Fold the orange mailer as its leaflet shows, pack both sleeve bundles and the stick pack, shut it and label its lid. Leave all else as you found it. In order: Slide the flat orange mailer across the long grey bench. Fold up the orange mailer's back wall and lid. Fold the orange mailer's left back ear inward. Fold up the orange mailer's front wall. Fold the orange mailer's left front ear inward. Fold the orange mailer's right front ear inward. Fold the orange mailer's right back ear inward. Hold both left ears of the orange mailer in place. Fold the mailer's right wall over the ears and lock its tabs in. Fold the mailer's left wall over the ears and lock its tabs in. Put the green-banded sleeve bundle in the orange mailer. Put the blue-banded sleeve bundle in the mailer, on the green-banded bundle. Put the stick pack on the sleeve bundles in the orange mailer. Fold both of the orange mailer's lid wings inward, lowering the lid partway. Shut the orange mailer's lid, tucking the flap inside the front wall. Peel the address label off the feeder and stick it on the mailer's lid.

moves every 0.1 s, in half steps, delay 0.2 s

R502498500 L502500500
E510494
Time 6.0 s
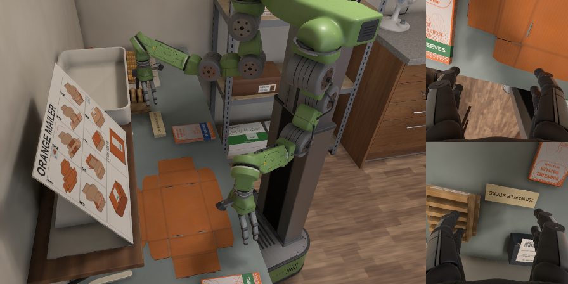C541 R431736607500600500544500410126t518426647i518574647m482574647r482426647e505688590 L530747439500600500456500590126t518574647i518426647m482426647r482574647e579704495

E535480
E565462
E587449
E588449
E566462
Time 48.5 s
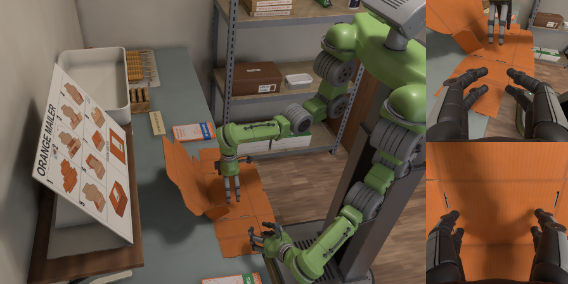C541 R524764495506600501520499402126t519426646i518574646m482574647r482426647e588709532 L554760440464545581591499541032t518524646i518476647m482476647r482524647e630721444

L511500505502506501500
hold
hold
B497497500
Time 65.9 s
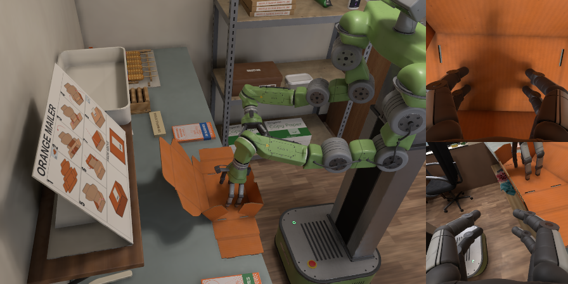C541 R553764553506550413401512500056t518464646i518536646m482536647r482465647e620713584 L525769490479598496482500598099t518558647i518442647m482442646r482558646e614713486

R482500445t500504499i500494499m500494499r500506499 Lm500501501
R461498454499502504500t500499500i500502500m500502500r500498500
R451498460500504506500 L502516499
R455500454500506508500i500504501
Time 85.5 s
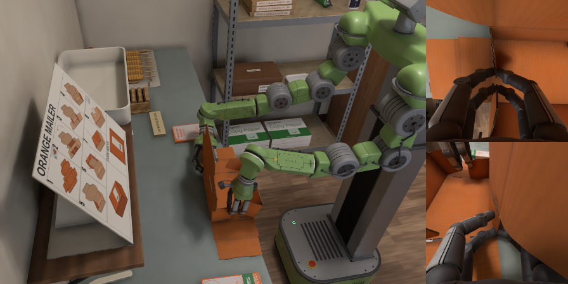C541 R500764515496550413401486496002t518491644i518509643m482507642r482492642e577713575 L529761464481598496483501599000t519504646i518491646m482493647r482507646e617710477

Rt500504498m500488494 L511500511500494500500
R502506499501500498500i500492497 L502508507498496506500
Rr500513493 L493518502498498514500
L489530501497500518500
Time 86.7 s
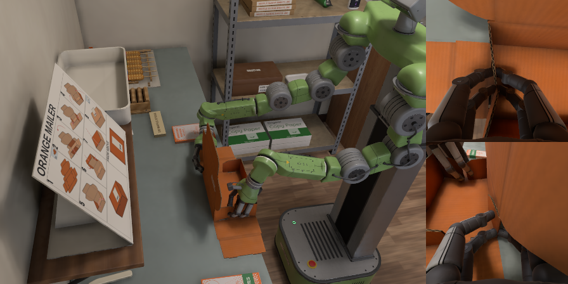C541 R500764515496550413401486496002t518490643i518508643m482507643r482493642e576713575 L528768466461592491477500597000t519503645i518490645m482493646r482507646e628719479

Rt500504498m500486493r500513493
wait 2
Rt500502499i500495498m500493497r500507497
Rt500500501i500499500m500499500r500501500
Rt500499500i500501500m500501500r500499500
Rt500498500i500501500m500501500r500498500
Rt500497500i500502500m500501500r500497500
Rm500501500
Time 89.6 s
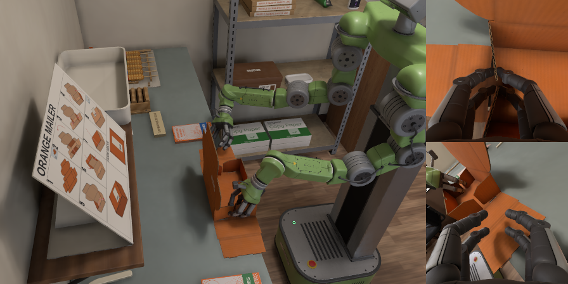C541 R516762551482549415428553545030t518477646i518523646m482523647r482477647e601717587 L528767466452587488477500597000t519504646i518490646m482493646r482506646e635723480

R549500526486532432500t500502499i500498499m500497499r500503499e526486505
R553500527487532434500t500505498i500492498m500491497r500509497e530490504
R554508529486532446500t501500500i500500501m500499500r500501500 Le510510501
R556520530488534468500t500505499i500492498m500492498r500508498
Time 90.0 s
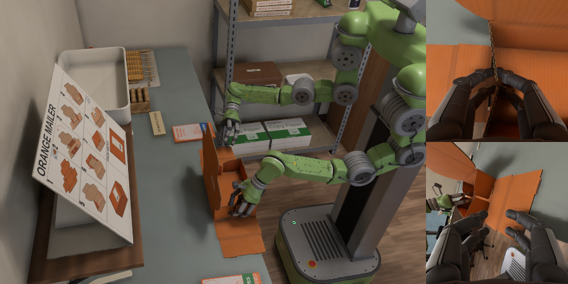C541 R526762557485548413472582550026t518479646i518521645m482520646r482480646e607714588 L528767466452587488477500597000t519504646i518490646m482493646r482506646e635722480

R553536527490532491500t500499501i500501501m500501501r500499501
R542542520491528510500t500502500i500496499m500496499r500504499
R528538512493522517500t500509497i500486495m500487495r500513495
R513520504t500500501i500499500m500500501r500500501
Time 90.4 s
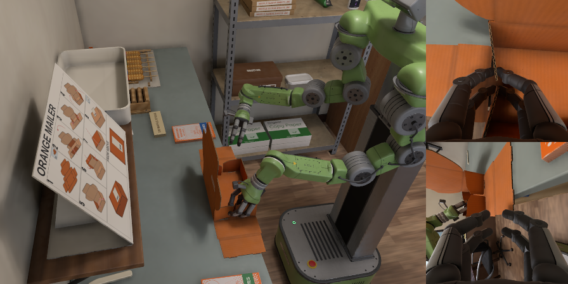C541 R536768563471543415493588547021t518480646i518518645m482516645r482483645e621717586 L529767466451587488477500597000t519504646i518490646m482493646r482506646e635723480

Rt500506499i500492498m500493498r500507498
Rt500495503i500509504m500510504r500491504
Rt500497501
L508520500500500506500
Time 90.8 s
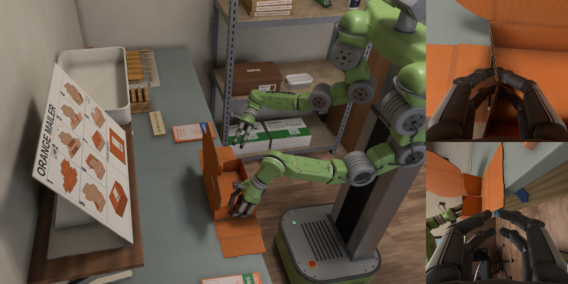C541 R538770563464540416491588546010t518485645i518511644m482511644r482489644e625719584 L529767466452587488477500597000t519504646i518490646m482493646r482506646e635723480

L510518501499500512500
Rm500501500 L512518501497500518500
Rr500499500 L512518501495500519500
L510518501496500515500
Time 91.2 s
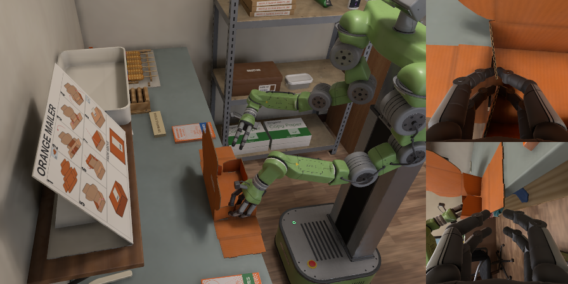C541 R537770563464540416491588546021t518481646i518518647m482519647r482482647e625719584 L529767466446583488477499597000t519504646i518490646m482493646r482506646e639725481

hold
hold
hold
L502520499504500487500
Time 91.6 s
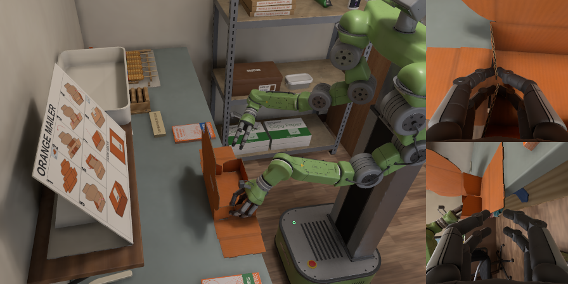C541 R538770563464540416491588546021t518481646i518518647m482519647r482481647e625719584 L529767466441580487477500597000t519504646i518490646m482493646r482506646e642726481

L501522498506500471500
L499524498506500462500
L497526497507500460500
L497528497507500458500
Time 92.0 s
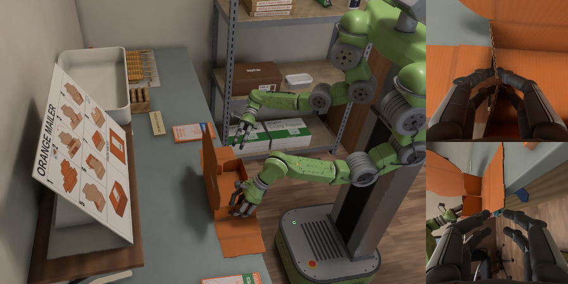C541 R538770563464540416491588546021t518481646i518518647m482519647r482481647e625719584 L529767467453588489478500597000t519504646i518491645m482493646r482507646e634722480

L497528495507500460500i500517493
L499526496506500472500i500518492
L503526497
L507524498500500506500
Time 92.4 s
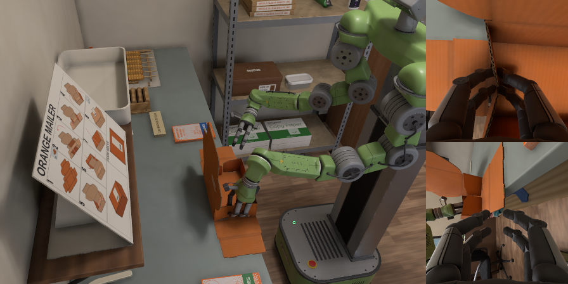C541 R538770563464540416491588546021t518481646i518518647m482519647r482481647e625719584 L528768466473596493478501597000t519504646i518491645m482493646r482507646e621716479

L511522499496500522500
L511520499494500529500
L512520501493500531500
L512518501495500532500
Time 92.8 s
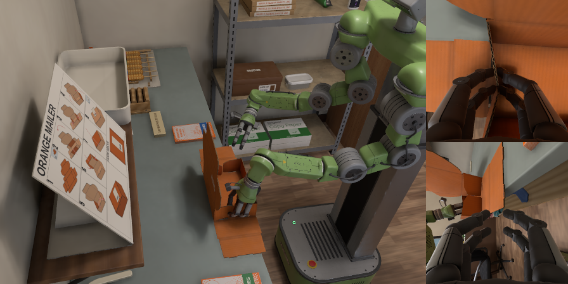C541 R538770563464540416491588546021t518481646i518518647m482519647r482481647e625719584 L528768466461592491478501597000t519505646i518491645m482493646r482507646e628720479

L512518501496500530500
L510518501497500520500
hold
hold
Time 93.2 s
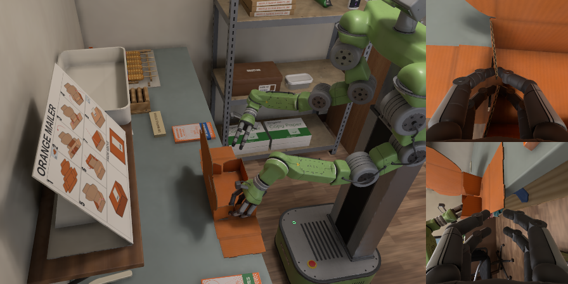C541 R538770563464540416491588546021t518481646i518518647m482519647r482481647e625719584 L529767466445583488478499597000t519504646i518490646m482493646r482507646e640725481

hold
R506524500499504502500t500501500m500499500r500501500
R513548499499506502500
R511564499
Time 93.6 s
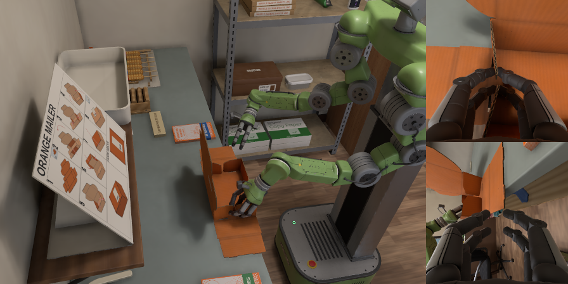C541 R538771563464540416491588546021t518481646i518518647m482519647r482481647e625719584 L529767466444582488478499598000t519504646i518490646m482493646r482507646e640725481

R499560496
R481548493499504502500
R467528491
R470490490501504502500
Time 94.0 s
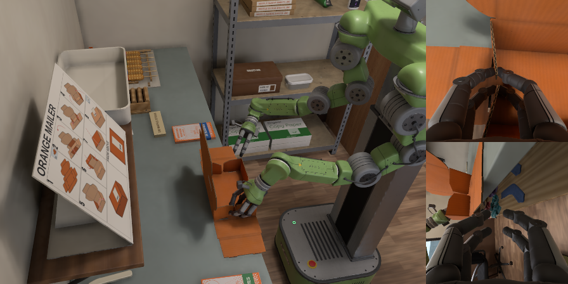C541 R537784562461539417491589545021t518482646i518519647m482518647r482482647e623723585 L529767466444582488478499598000t519504646i518490646m482493646r482507646e640725481

R480456490
R492436492501500498500
R498428493501496496500
R501430490502490494500
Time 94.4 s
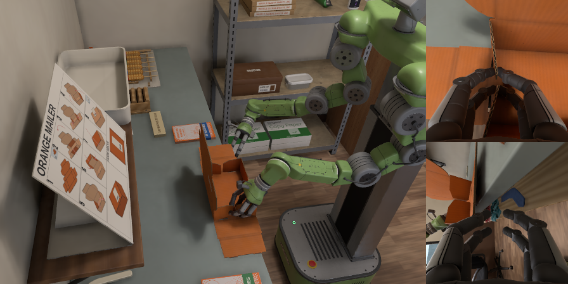C541 R533777561460539417491588546020t518483646i518519647m482518647r482482647e623722585 L529767466444582488478499597000t519504646i518490646m482493646r482507646e640725481

R502430486502486494500t500499501
R503434476500484494500
R505438468500484492500t500498501e495494496 L506520500e508504500
R507444458500486492500e497502495 Le510508501
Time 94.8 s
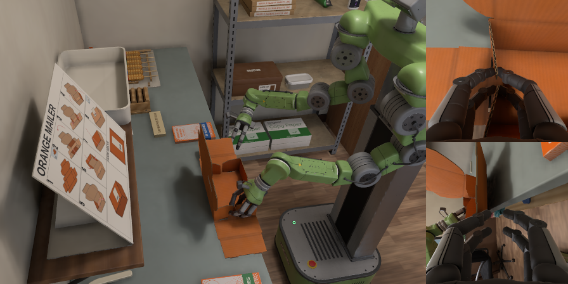C541 R533763558468542415491588547020t518483647i518519647m482518647r482482647e622716584 L529767466444582488478499597000t519504646i518490646m482493646r482507646e640725481

R507448452500486494500
R509454446500486494500t500498500
R510462442502486494500t500497500
R511472437502488494500
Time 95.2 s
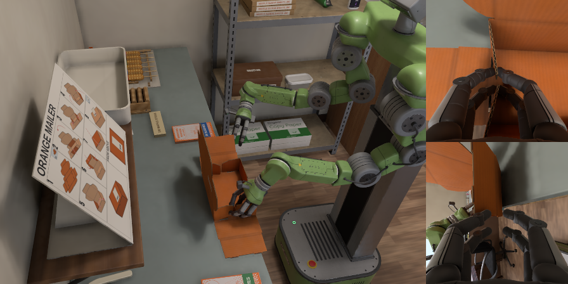C541 R535753549479544413491588546020t518483647i518519647m482518647r482482647e622715583 L529767466444582488478499597000t519504646i518490646m482493646r482507646e640725481

R512480435499492496500
R512488433499494496500
R510494441501494498500m500501500r500499500
R504510493500500500500
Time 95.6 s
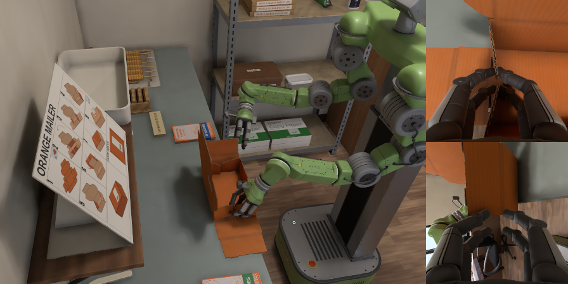C541 R537748536486545412492588546022t518481646i518519647m482518647r482482647e622713581 L529767466444582488478499597000t519504646i518490646m482493646r482507646e640725481

R496528553499506504500
R485544583498512506500
R473550582498512506500
R469556576498514506500
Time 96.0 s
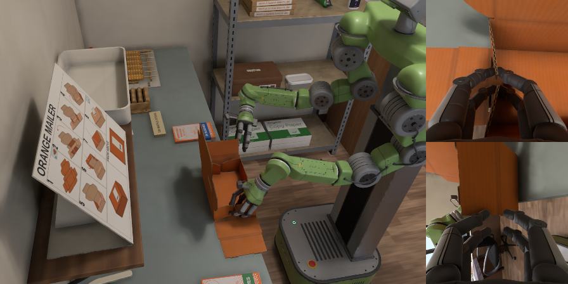C541 R537753542482544412491588546022t518480647i518519647m482519647r482481647e622715582 L529767466444582488478499597000t519504646i518490646m482493645r482507646e640725481

R462556570500516508500
R446540552500516508500t500501500
R426518529500514508500
R410504502500512506500
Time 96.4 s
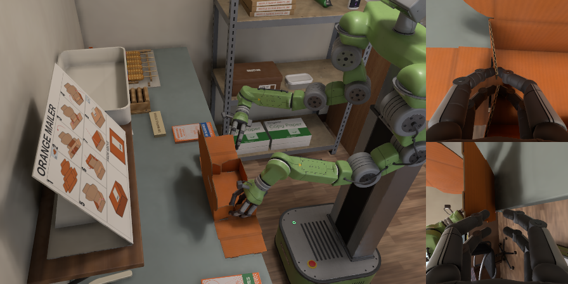C541 R528763555472542413492589545022t518480647i518519647m482519647r482481647e617719586 L529767466444582488478499597000t519504646i518490646m482493645r482507646e640725481

R413500484501510504500
R443498482
R475498491501504502500
R497498497
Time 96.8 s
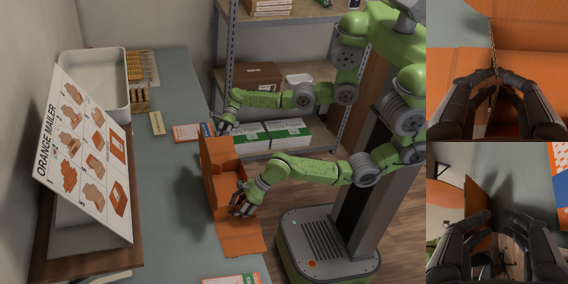C541 R512764555466540415492589545022t518481647i518519647m482519647r482481647e605719588 L529767466444582488478499597000t519504646i518490646m482493645r482507646e640725481

Re514528495
hold
hold
hold
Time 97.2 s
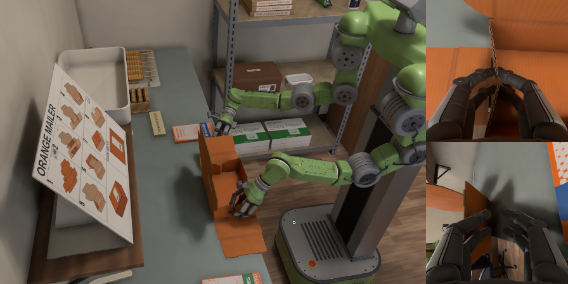C541 R512764554465540416491588546022t518481647i518519647m482519647r482481647e606721587 L529767466444582488478499597000t519504646i518490646m482493645r482507646e640725481

R479492486t500498500i500502500m500502500r500498500
R458484472500498500500t500497500i500503500
R450472463502496501500t500496500i500504500m500504500r500496500
R457468459502496501500t500498500i500502500m500502500r500498500
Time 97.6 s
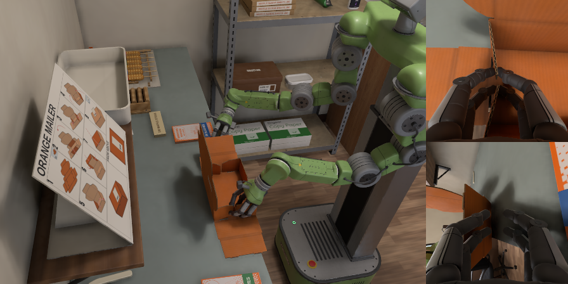C541 R506762551466540415491589546026t518479647i518520647m482520647r482480647e602720587 L529767466444582488478499597000t519504646i518490646m482493645r482507646e640725481

R477460454t500498500i500503500m500503500r500497500
R497456451t500498500r500497500
R510458447500500500500m500502500
R516466442t500498500i500502500m500502500r500496500
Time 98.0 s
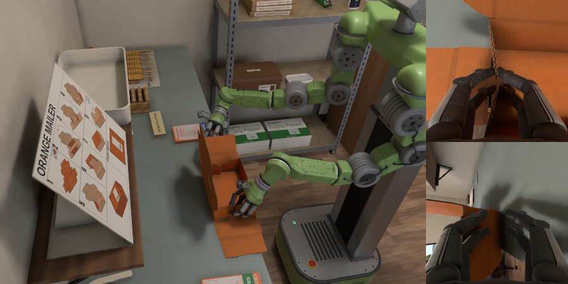C541 R502755543467541415490588546031t518477647i518523647m482523647r482478647e598717585 L529767466444582488478499597000t519504646i518490646m482493645r482507646e640725481

R515476438r500496500
R516484436t500498500i500502500m500502500r500495500
R514492433510500503500t500498500i500502500m500502500r500494500
R514496435519500505500t500498500i500502500m500502500r500494500
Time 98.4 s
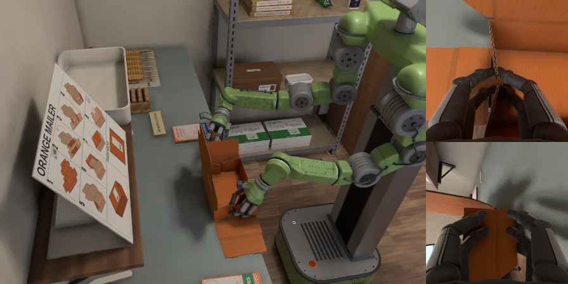C541 R505749531467541415490588546035t518475647i518525647m482525647r482475646e602717581 L529767466444582488478499597000t519504646i518490646m482493645r482507646e640725481

R511498451531500507500t500498500i500503500m500503500r500494500
R509502467537500508500t500498500r500492501
R506506477541500509500t500498500i500502500m500502500r500491502
R506512479542500507500t500498500i500502500m500502500r500492502
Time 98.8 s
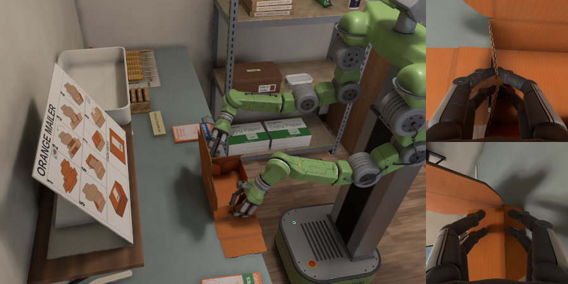C541 R507749521465555424486577562040t518472647i518528647m482528647r482473645e606715576 L529767466444582488478499597000t519504646i518490646m482493645r482507646e640725481

R505514483543500508500
R505518483543500508500r500496501
R504522485543500510500
R504526487543500510500r500499501
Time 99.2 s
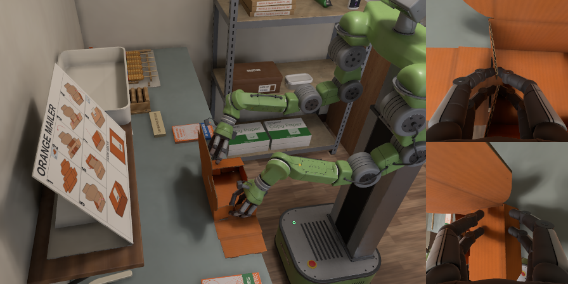C541 R508752518461572442482556581043t518470647i518530647m482530647r482466647e607713572 L529767466444582488478499597000t519504646i518490646m482493645r482507646e640725481

R503532488543500508500r500501501
R503536490543502508500t500503500i500497500m500499500r500499500
R502540492543502510500t500506499i500490498m500491498r500510498
R503546497543500510500t500506499m500490498r500511498
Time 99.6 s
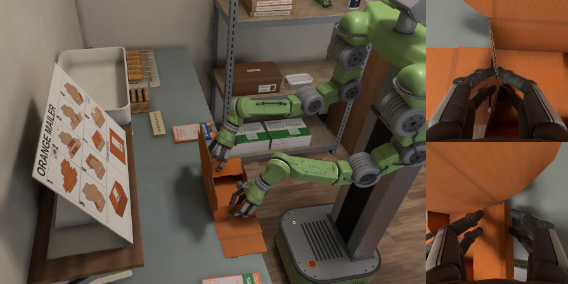C541 R508757516456583465480529594043t518471647i518529647m482530647r482464648e606712567 L529767466444582488478499597000t519504646i518490646m482493645r482507646e640725481

R502544499537500508500t500506499i500491498m500490498r500513498
R502536501529500506500t500504499i500494498m500492498
R499524502518500503500t500504499i500493498m500492498r500507499
R497512503t500503499i500492498m500492498r500507499
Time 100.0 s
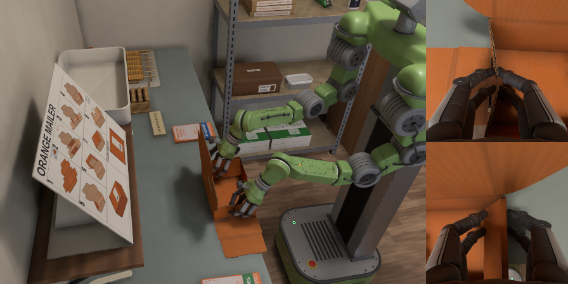C541 R508765517451586487479503598028t518478646i518522645m482523645r482473645e606713562 L529767466444582488478499597000t519504646i518490646m482493645r482507646e640725481

R495506505t500503499i500492498m500492498r500507498
R494504507t500503499i500492498m500492498r500507498
R494502507t500508498i500487497m500488497r500512497
R494500507t500508498i500487497m500488497r500513497
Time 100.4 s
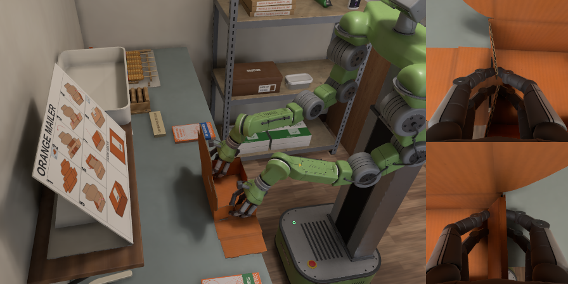C541 R507766518451586490479500598020t518482644i518517644m482517644r482478645e605713562 L529767466444582488478499597000t519504646i518490646m482493645r482507646e640725481

R496500505t500508498i500487496m500488496r500513496
R499498502t500509498i500487496m500487496r500511497
Rt500509497i500487495m500487495r500509497
Rt500509497i500486495m500486495r500508498
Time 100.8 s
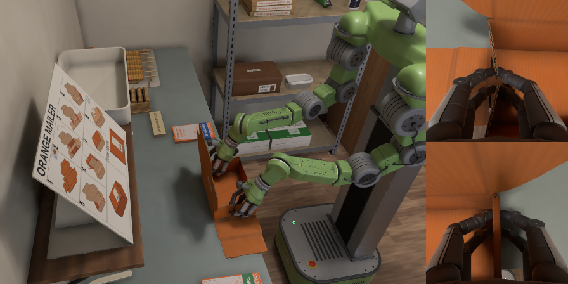C541 R506766519451586490479499598006t518488643i518510643m482510642r482488642e605713562 L529767466444582488478499597000t519504646i518490646m482493645r482507646e640725481

R501498498t500510496i500485493m500485494r500509497
Rt500511495i500483492m500484493r500510496
Rt500512495i500483491m500483492r500512495
Rt500513494i500482491m500482491r500513494
Ri500481490m500481490r500514494
Rt500514493i500479489m500480489r500515493
hold
Rt500516492i500477487m500478488r500517492
R501498498498500501500m500477487r500518491
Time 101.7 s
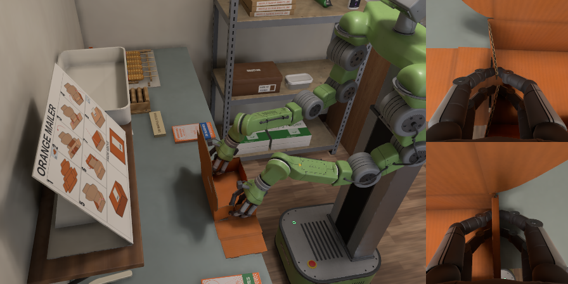C541 R506766519451586490479499598004t518489644i518509643m482509643r482489643e605713562 L529767466444582488478499597000t519504646i518490646m482493645r482507646e640725481

R501500498494500513500t500512494i500482491m500482491r500512495
R499500498493500525500t500509496i500486494m500487494r500507498
R499498498493500533500t500507497i500489495m500490496r500504499
R499498498492500535500t500506497i500491496m500493497r500501500
R500494500490502537500t500505498i500493497m500495499r500500501
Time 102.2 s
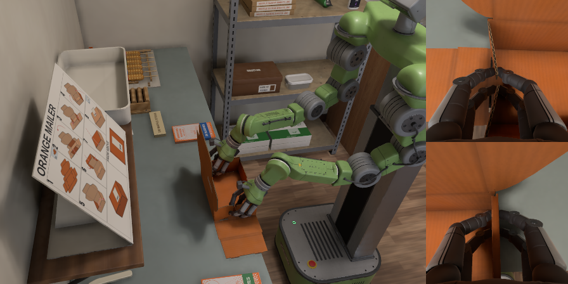C541 R506766519442580488479499598005t518488645i518509644m482509643r482489643e611717565 L529767466444582488478499597000t519504646i518490646m482493645r482507646e640725481

R500492500490502535500i500495497m500496499r500499500
R500496500491500533500t500505498i500496498m500497500r500499501
R500506500493500527500i500497498m500497499
R502522501495500517500t500504498i500497499m500497499r500502499
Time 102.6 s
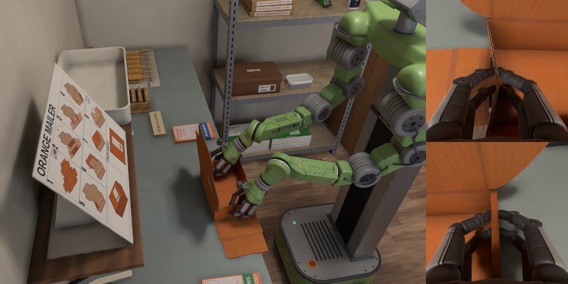C541 R505765519425565484479500598006t518487645i518509644m482509644r482487644e619723569 L529767466444582488478499597000t519504646i518490646m482493646r482506646e640725481

R502538501i500497499
R501552502500502508500t500502499
R501560504m500496499r500501500
R503562505
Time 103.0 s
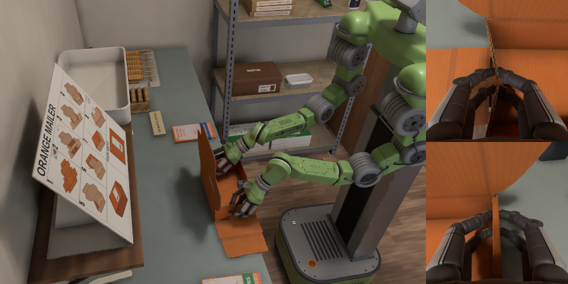C541 R505764518422559482478501597007t518488645i518510644m482511644r482487644e619724569 L529767466444582487478500597000t519504646i518490646m482493646r482506646e640725481

R503560505m500497499r500500501
Ri500497499 L501520502500500500500
Rr500501500
Rt500504499i500494498m500495499r500504499
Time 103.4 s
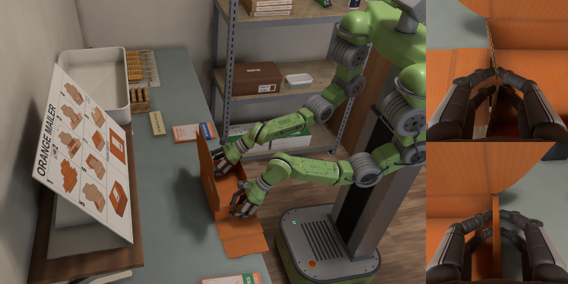C541 R505764518422561483477497597007t518488645i518510644m482510644r482486644e618723568 L530767466444582488478499597000t520504646i518490646m482493646r482507646e640725481

R505554504491506510500t500507498i500491497m500492497r500507497
R503528503494506500500t500515494i500480491m500481491r500518492 L502520501
R503502503496506491500t501522488i500469481m500470481r500529483
R501494504502504486500t500521488
